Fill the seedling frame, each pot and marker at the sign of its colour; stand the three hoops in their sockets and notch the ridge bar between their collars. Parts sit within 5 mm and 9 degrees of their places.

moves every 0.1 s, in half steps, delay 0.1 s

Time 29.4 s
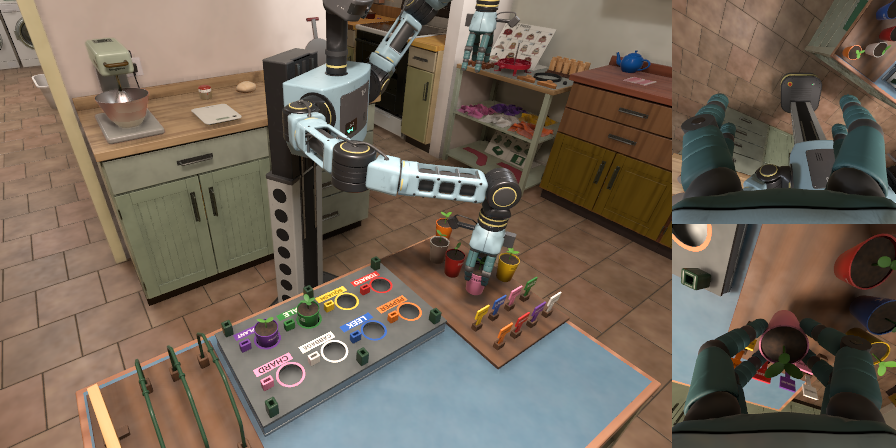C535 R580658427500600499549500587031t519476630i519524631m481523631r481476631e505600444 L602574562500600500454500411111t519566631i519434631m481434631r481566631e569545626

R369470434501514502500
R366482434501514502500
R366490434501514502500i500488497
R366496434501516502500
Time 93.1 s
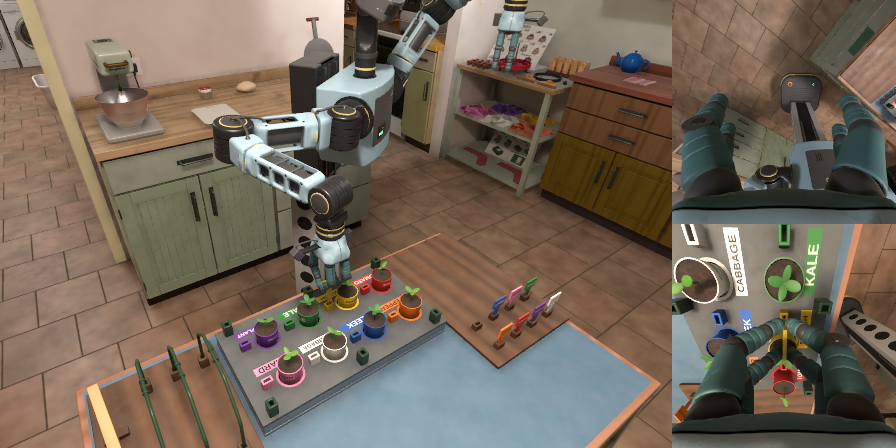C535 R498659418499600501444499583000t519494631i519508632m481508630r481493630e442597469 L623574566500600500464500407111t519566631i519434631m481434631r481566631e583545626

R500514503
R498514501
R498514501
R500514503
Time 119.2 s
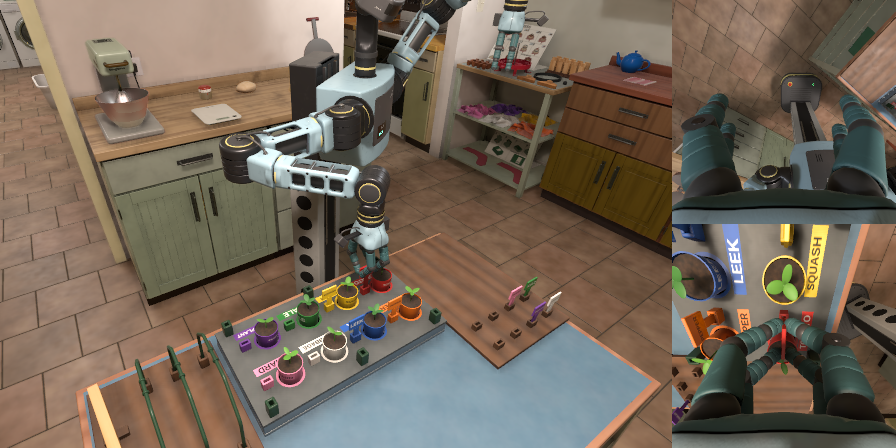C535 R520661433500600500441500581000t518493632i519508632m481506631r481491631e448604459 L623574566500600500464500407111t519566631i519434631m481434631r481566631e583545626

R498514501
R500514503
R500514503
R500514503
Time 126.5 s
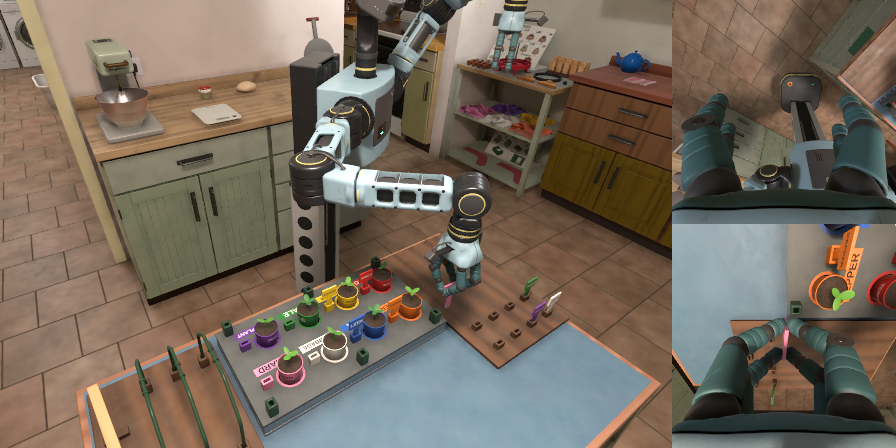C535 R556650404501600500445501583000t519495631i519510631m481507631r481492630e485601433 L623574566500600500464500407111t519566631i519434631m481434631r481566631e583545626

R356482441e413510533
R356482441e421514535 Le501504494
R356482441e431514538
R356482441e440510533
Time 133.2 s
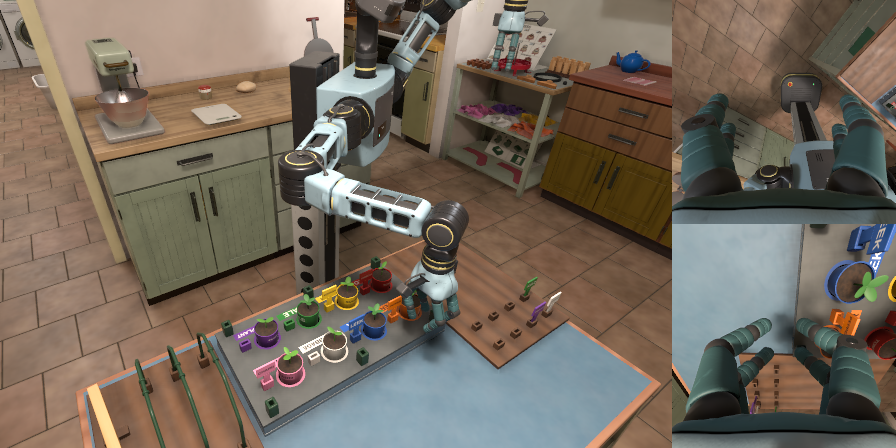C535 R552657393499600500442500581025t519480631i519521631m481520631r481480631e489601432 L623574566500600500464500407111t519566631i519434631m481434631r481566631e583545626

R640504550500502497500e611488486
R640504547
R640504547499502498500
R638504548
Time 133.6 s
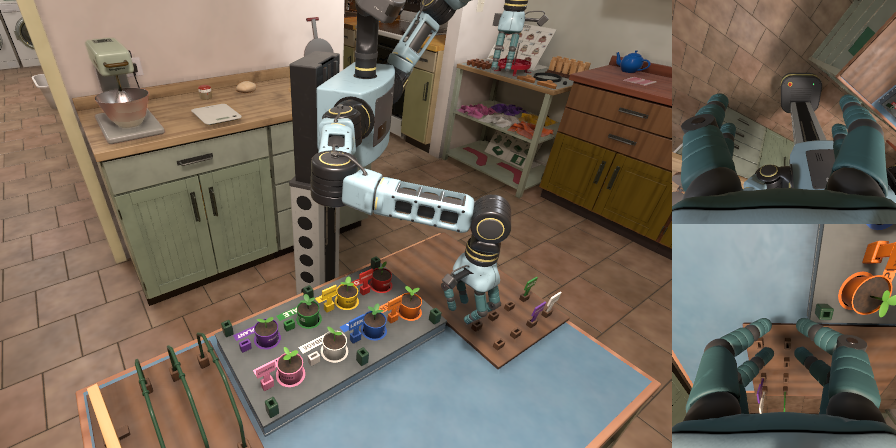C535 R574658400500600500443500582025t519480631i519521631m481520631r481480631e506599430 L623574566500600500464500407111t519566631i519434631m481434631r481566631e583545626

R638506548499502498500
R638508548499502498500
R638514548
R634518546
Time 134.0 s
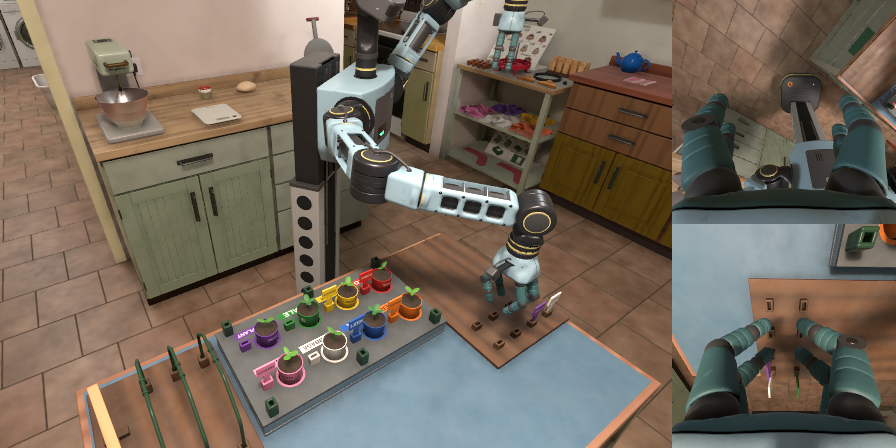C535 R596659407500600500444500583025t519480631i519521631m481520631r481480631e527599434 L623574566500600500464500407111t519566631i519434631m481434631r481566631e583545626

R616524542
R592528535
R556522523
R528514512499502498500
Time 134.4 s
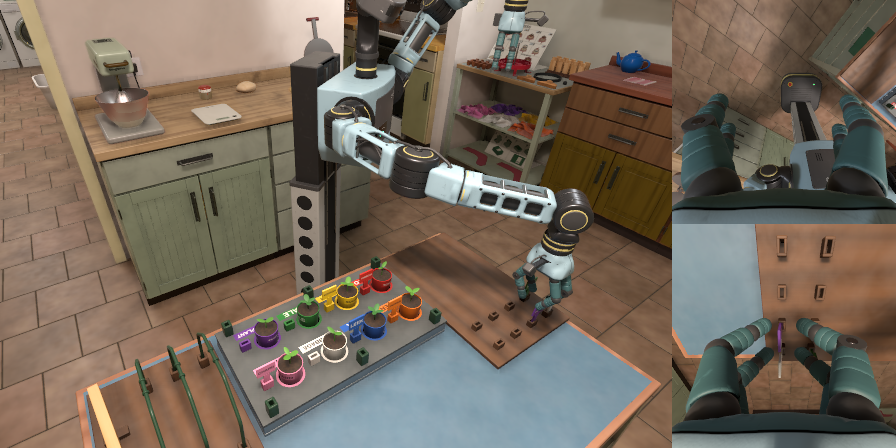C535 R613662412499600500444499583025t519480631i519521631m481520631r481480631e542602442 L623574566500600500464500407111t519566631i519434631m481434631r481566631e583545626

hold
hold
hold
hold
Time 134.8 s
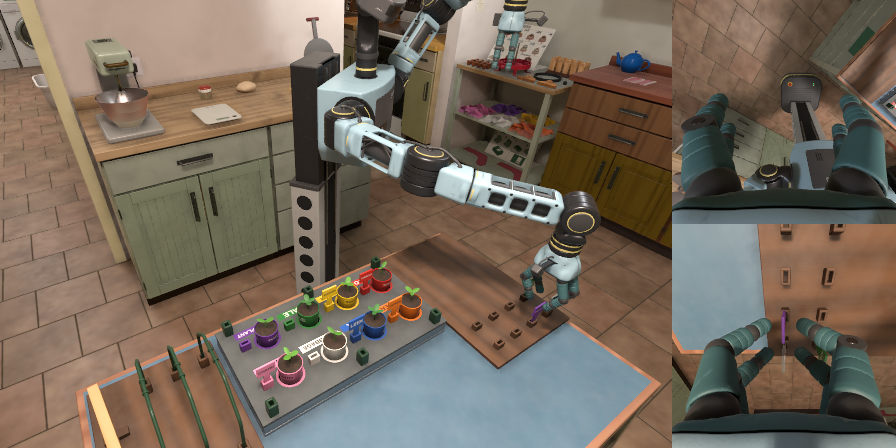C535 R617664413500600500444500583025t519480631i519521631m481520631r481480631e547603445 L623574566500600500464500407111t519566631i519434631m481434631r481566631e583545626

R497512502t500506500i500495500m500496500r500504500
R497528502500502500500
R497538502i500495500m500496500r500504500
R495540504t500506500i500495500m500496500r500504500
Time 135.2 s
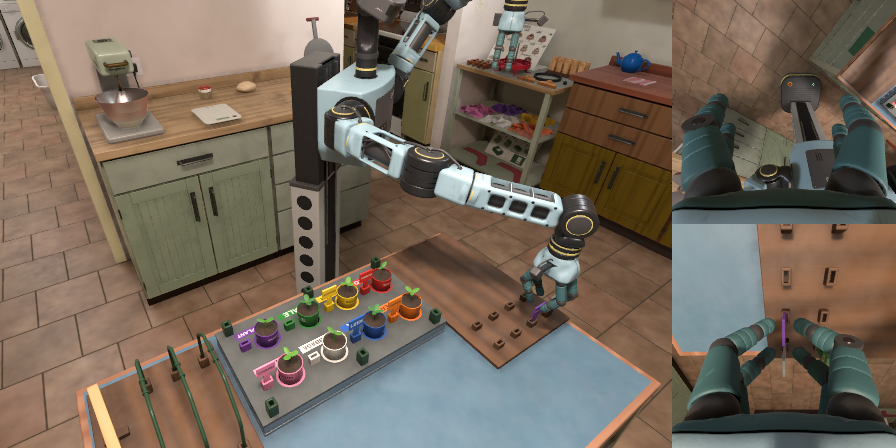C535 R617667413500600500445500583016t519485631i519517631m481517631r481483631e547604445 L623574566500600500464500407111t519566631i519434631m481434631r481566631e583545626

R496532505500502500500t500505500i500495500m500496500r500504500
R494520505t500506500i500495500m500496500r500504500
R495510504t500506500i500495500m500496500r500504500
R495504504t500506500i500495500m500496500r500504500
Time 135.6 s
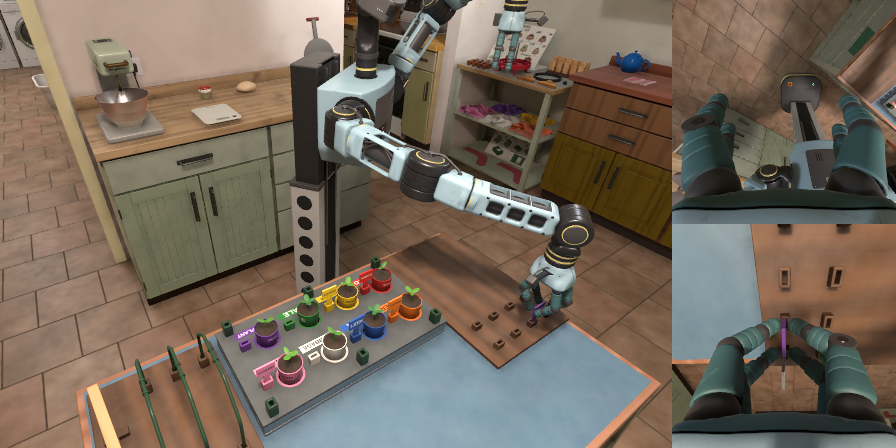C535 R617672414500600500446500584003t519492631i519511631m481512631r481488631e547606445 L623574566500600500464500407111t519566631i519434631m481434631r481566631e583545626

Ri500495500m500496500r500504500
Rt500500499i500500499m500496500r500504500
Ri500500499m500496500r500504500
Rt500502499i500497499m500501500r500499500
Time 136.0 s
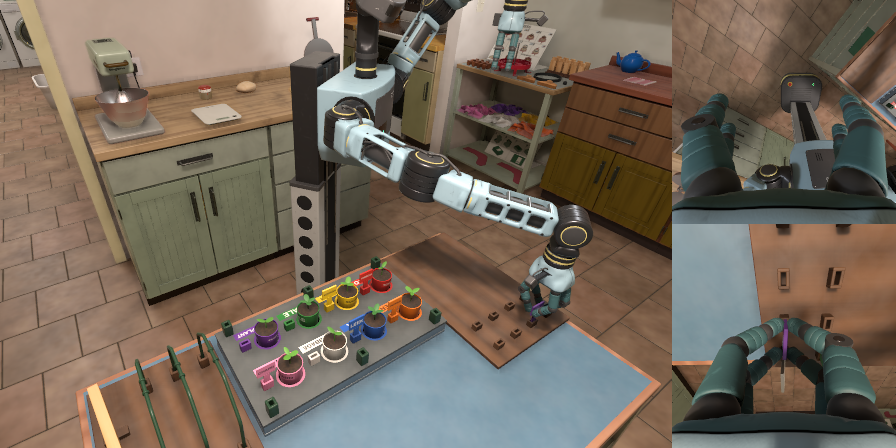C535 R617672414500600500446500584002t519493632i519511632m481509631r481491631e547606445 L623574566500600500464500407111t519566631i519434631m481434631r481566631e583545626

R497494502t500507498i500491497m500495498r500505498
R497472502t500511496i500485494m500489494r500511494
R490444500t500512494i500482491m500484492r500516492
R463422497
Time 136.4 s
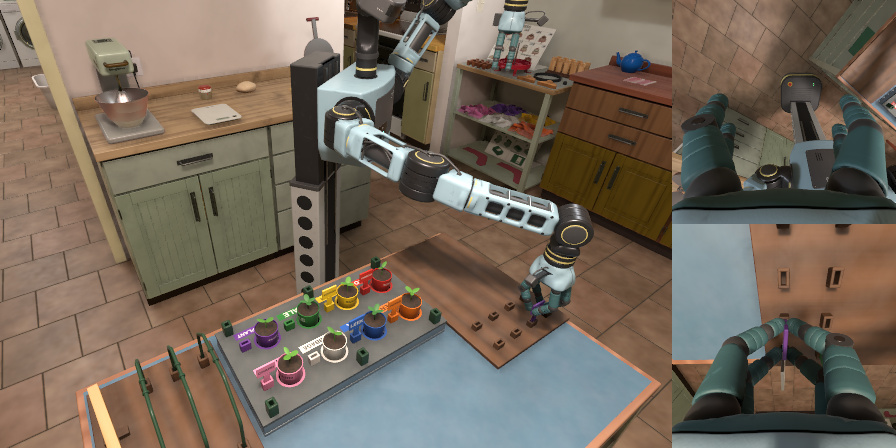C535 R617671414500600500446500584000t519495631i519510631m481508630r481492630e547606445 L623574566500600500464500407111t519566631i519434631m481434631r481566631e583545626

R428414493i500482491m500486493r500514493
R395424487t500511495i500482492
R372436484
R360452480
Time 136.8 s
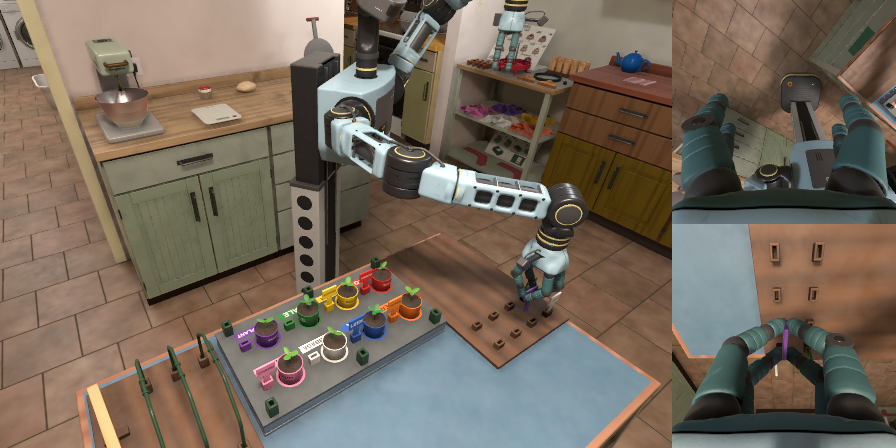C535 R606658412500600499446501584000t519495631i519510631m481508630r481493630e536600438 L623574566500600500464500407111t519566631i519434631m481434631r481566631e583545626

R356460481
R353468481
R353472481
R351474482
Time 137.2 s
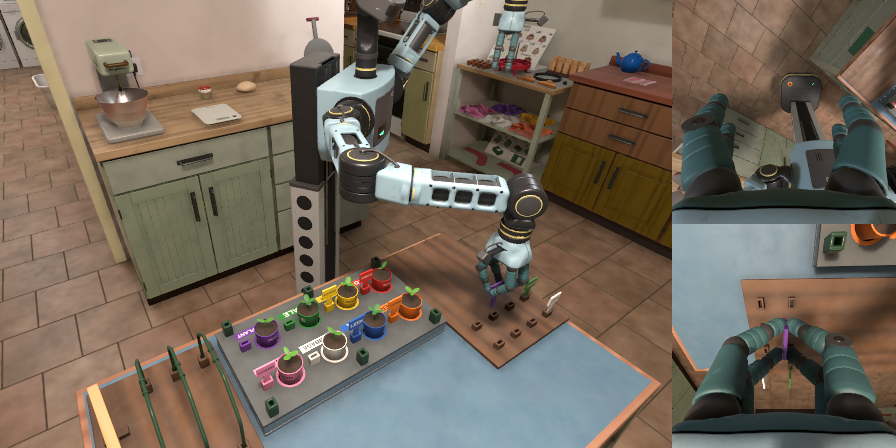C535 R585652409501600499446501584000t519495631i519510631m481508630r481493630e513598431 L623574566500600500464500407111t519566631i519434631m481434631r481566631e583545626

R351476482
R350478480
R352478479
R352478479
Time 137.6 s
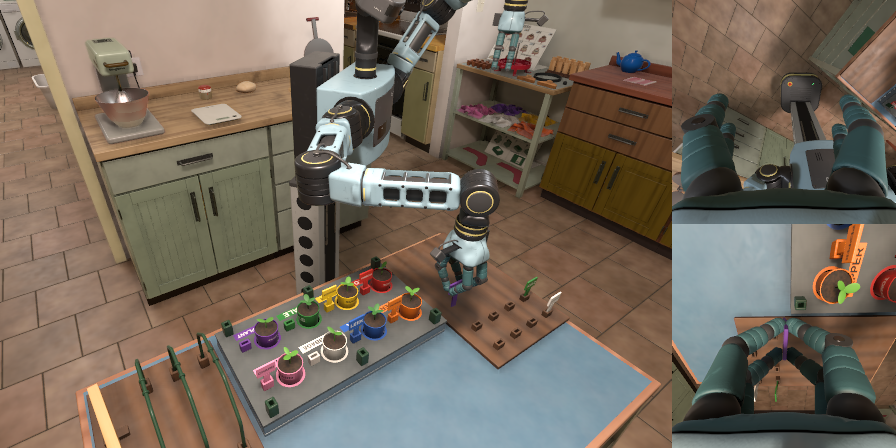C535 R559648405501600500446501584000t519495631i519510631m481508630r481493630e487601432 L623574566500600500464500407111t519566631i519434631m481434631r481566631e583545626

R353478481e393524540 Le503500500
R353478481
R353480481501498502500
R351482482
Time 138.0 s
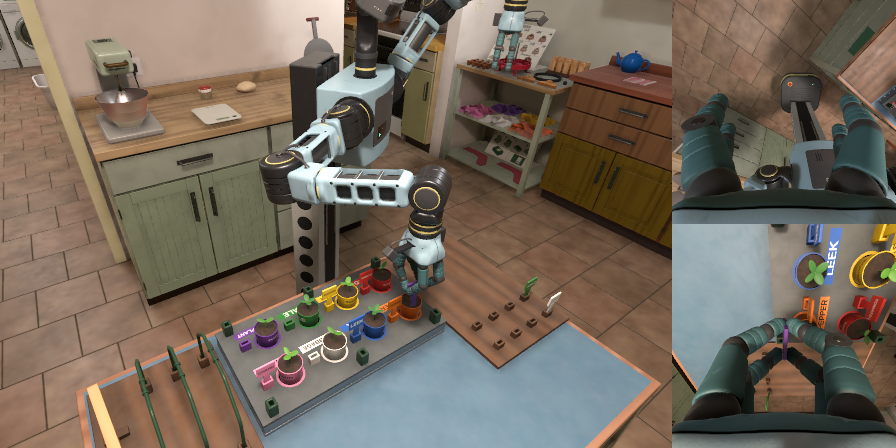C535 R536645402501600500446501584000t519495631i519510631m481508630r481493630e470604439 L623574566500600500464500407111t519566631i519434631m481434631r481566631e583545626

R351480482e418510557
R351478482e423490558
R350478480e426466561
R352478479e432452564 Le502500499
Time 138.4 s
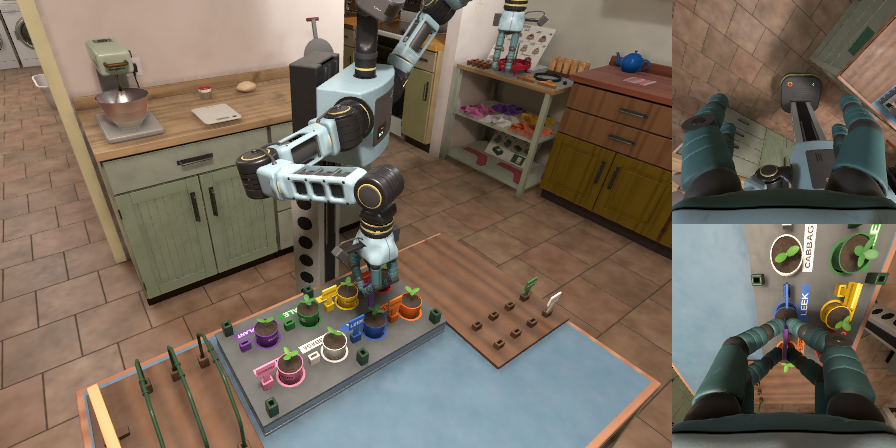C535 R514643398501600500445500583000t519495631i519510631m481508630r481493630e458605448 L623574566500600500464500407111t519566631i519434631m481434631r481566631e583546626

R352476479e441444565
R352478479e450454561
R353480481t500508497i500487494m500491496r500509496e460468554
R353488481i500486494m500490496
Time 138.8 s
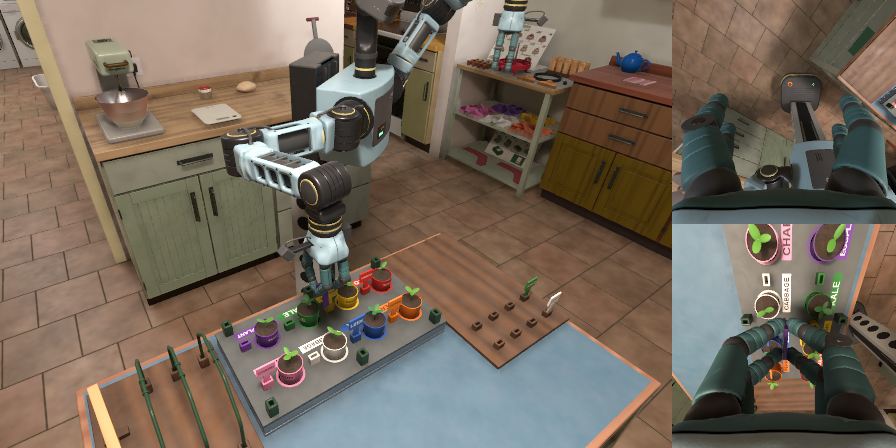C535 R491639395501600500445500584000t519495631i519510631m481508630r481493630e449597458 L623574566500600500464500407111t519566631i519434631m481434631r481566631e583545626

R353498481t500509496i500484493m500488495r500511495
R356514481t500511495i500483492m500487494r500513494
R361532482i500482491m500486493r500514493
R376560486e486518522
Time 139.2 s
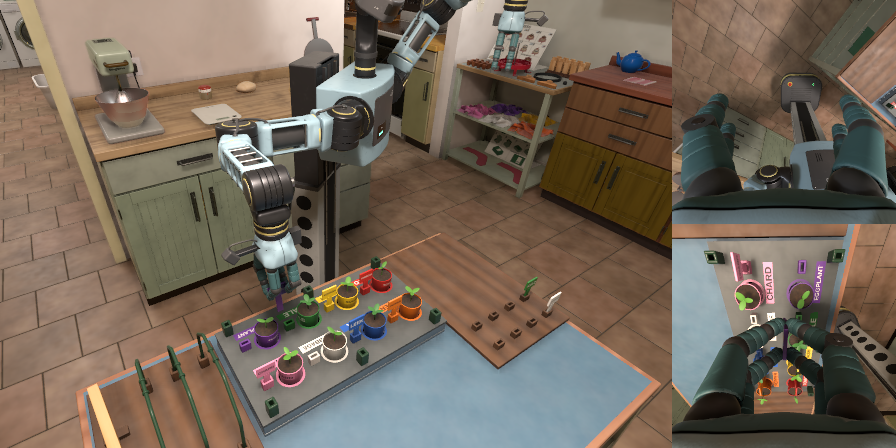C535 R471640392501600500445500583000t519495631i519510631m481508630r481493630e446596463 L623574566500600500464500407111t519566631i519434631m481434631r481566631e584545626

R397580488e491528514
R431588493
R460582496
R483558500
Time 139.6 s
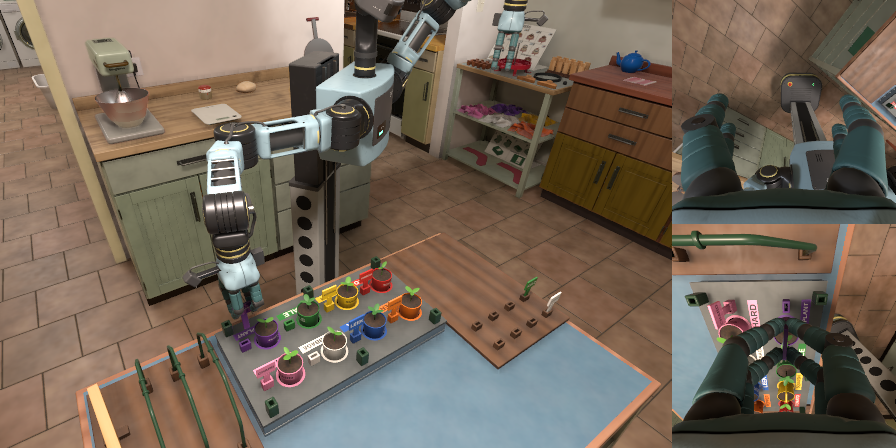C535 R455653389501600500445500583000t519495631i519510631m481507630r481493630e444600465 L623574566500600500464500407111t519566631i519434631m481434631r481566631e584545626

hold
hold
R500502503t499508496i500487494m500491496r500509496
hold
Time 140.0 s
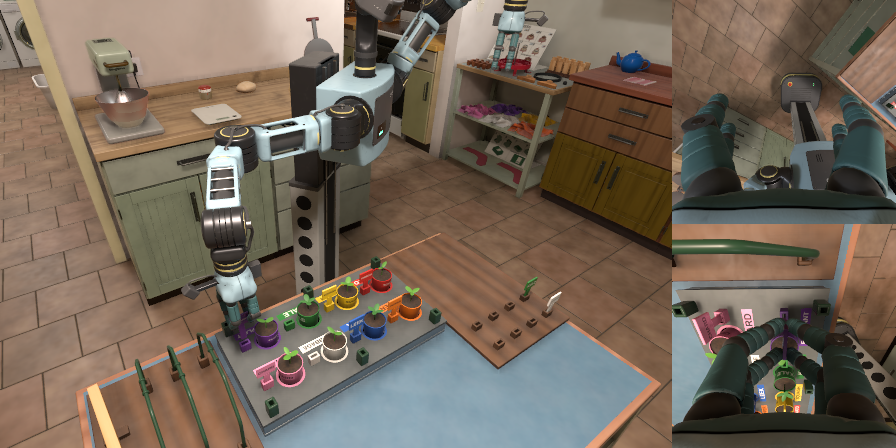C535 R454657389500600500445500583000t519495631i519510631m481508630r481493630e444601465 L623574566500600500464500407111t519566631i519434631m481434631r481566631e584545626

hold
R501502502500498500500
R501504502500492500500
R501508502500490500500
R501510502
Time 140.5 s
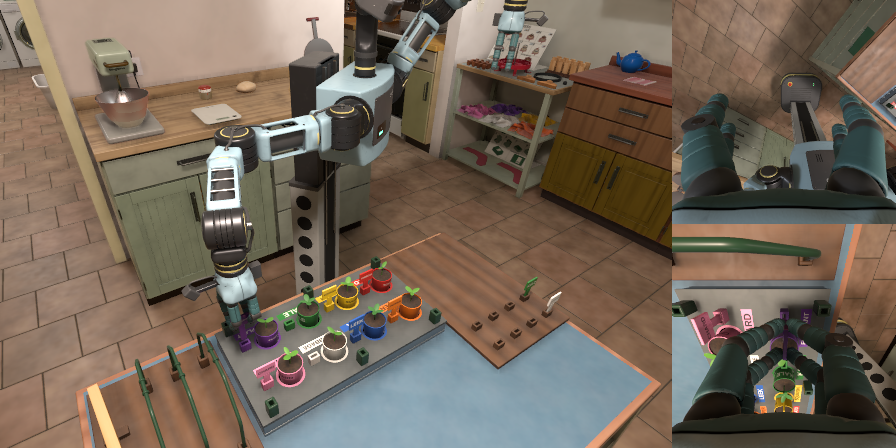C535 R454658389500600500443500582000t518494631i519510631m481508630r481492630e444601465 L623574566500600500464500407111t519566631i519434631m481434631r481566631e584545626

R500514503
R500514503
R500514503
R500514503
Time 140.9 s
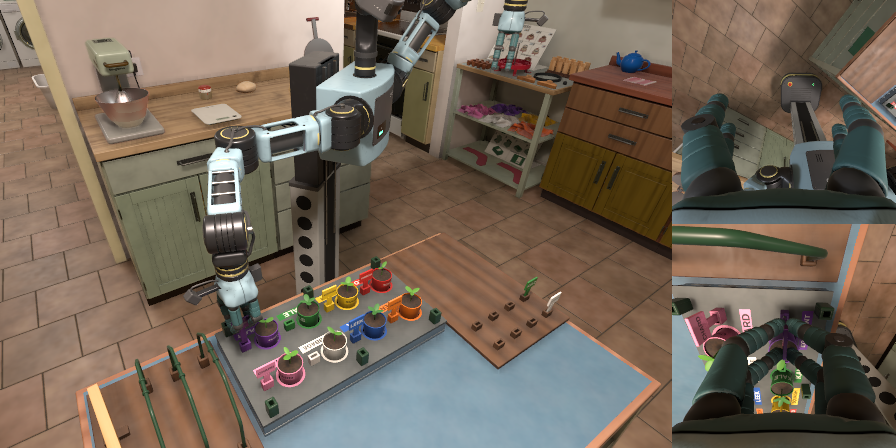C535 R454661389500600500441500581000t518494631i519510631m481508630r481492630e444602465 L623574566500600500464500407111t519566631i519434631m481434631r481566631e584545626

R500514503
R500514503
R500514503
R500514503
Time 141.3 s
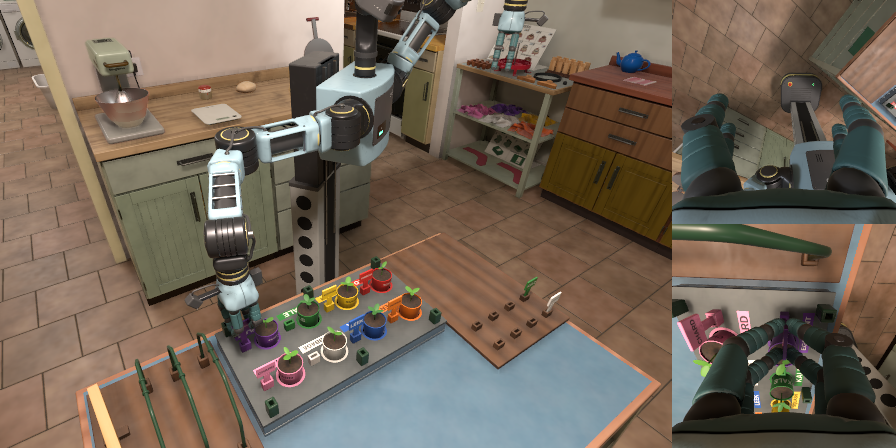C535 R454663389500600500441500581000t518494631i519510631m481508630r481492630e444602465 L623574566500600500464500407111t519566631i519434631m481434631r481566631e584545626

R500514503
R501514502
R500510500
hold
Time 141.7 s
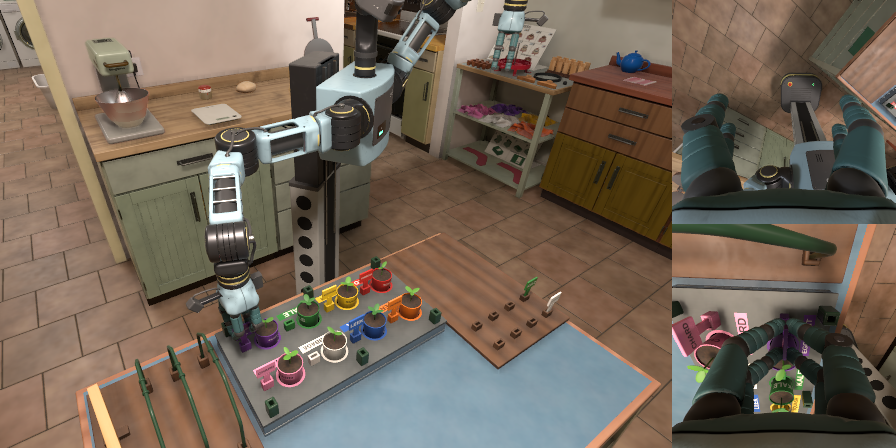C535 R454665389500600500441500581000t518494631i519510631m481508630r481492630e444603465 L623574566500600500464500407111t519566631i519434631m481434631r481566631e584545626

hold
R500500503
hold
hold
hold
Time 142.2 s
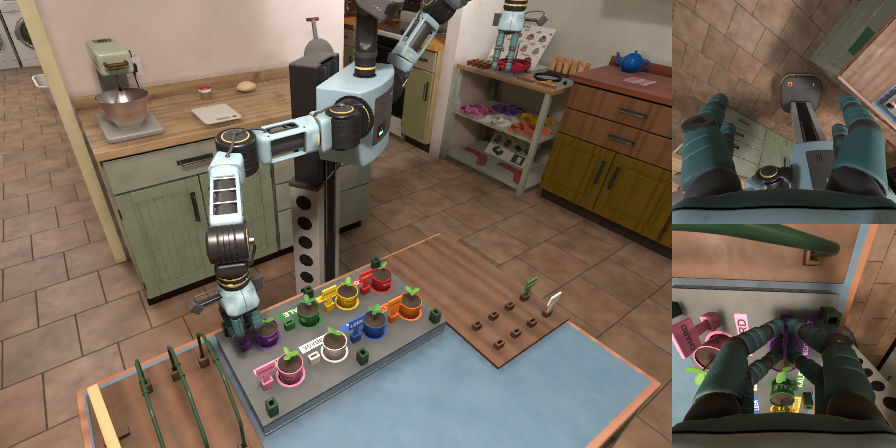C535 R454666389500600500441500581000t518494631i519510631m481508630r481492630e445603465 L623574566500600500464500407111t519566631i519434631m481434631r481566631e584545626

hold
hold
R500500503
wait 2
R500498503t500505498i500492496m500494497r500506497
Rt500501500i500499500m500499500r500501500
R500496503t500498500i500502500m500502500r500498500
